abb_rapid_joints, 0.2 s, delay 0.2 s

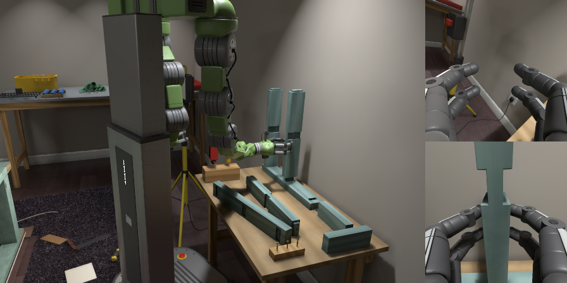R joints -31 2 14 51 54 66 11, 622 -107 229, 93 -37 2, -37 -93 0, 28, tips 18 -22 146, 18 22 146, -18 22 146, -18 -22 146. L joints 82 -51 27 82 -93 71 144, 317 376 213, 90 43 -6, 42 -84 33, 46, tips 18 31 147, 18 -31 146, -18 -31 146, -18 31 147. Torso joints 689. Base. Camera -623 -1039 743, 60 73 -31, 77 -64 1
T_ROB_R: MoveAbsJ [-30.8,2.4,14.4,50.5,54.1,65.9,10.9], vmax, fine, tool0;
T_ROB_R: g_MoveTo 28.2;
T_ROB_R: Set_thumb [18.4,-22.0,145.5];
T_ROB_R: Set_index [18.4,22.2,146.2];
T_ROB_R: Set_middle [-18.4,22.2,146.0];
T_ROB_R: Set_ring [-18.4,-22.0,146.0];
T_ROB_L: MoveAbsJ [82.2,-51.2,26.7,82.3,-93.4,71.0,144.0], vmax, fine, tool0;
T_ROB_L: g_MoveTo 46.2;
T_ROB_L: Set_thumb [18.4,31.2,146.9];
T_ROB_L: Set_index [18.4,-31.0,146.1];
T_ROB_L: Set_middle [-18.4,-31.0,146.1];
T_ROB_L: Set_ring [-18.4,31.2,146.9];
Set_torso [688.8];
Set_base [0.0,0.0,0.0];

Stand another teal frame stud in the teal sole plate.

T_ROB_R: MoveAbsJ [-30.8,4.6,12.3,47.9,52.0,67.0,13.4], vmax, fine, tool0;
T_ROB_R: g_MoveTo 13.4;
T_ROB_R: Set_thumb [18.4,5.3,132.5];
T_ROB_R: Set_index [18.4,-17.9,124.2];
T_ROB_R: Set_middle [-18.4,-17.9,124.3];
T_ROB_R: Set_ring [-18.4,17.1,125.9];
T_ROB_L: MoveAbsJ [82.4,-51.1,26.6,82.3,-93.6,71.2,144.0], vmax, fine, tool0;
T_ROB_L: g_MoveTo 46.4;
T_ROB_L: Set_index [18.4,-31.3,146.1];
T_ROB_L: Set_middle [-18.4,-31.3,146.1];
T_ROB_L: Set_ring [-18.4,31.1,146.9];
Set_base [0.2,0.1,0.0];
